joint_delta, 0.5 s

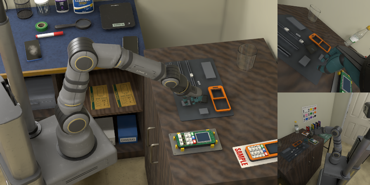R joints 7 7 -14 116 19 25 -8, 485 -116 60, 1 19 -98, 91 -40 -7, 7, tips 12 25 104, 13 53 105, 5 36 62. Torso joints 492. Base. Camera -300 -1044 1305, 37 61 -70, 85 -53 -1

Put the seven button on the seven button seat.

R303612472370306484843501t500500500i500500500m500500500 B500500500
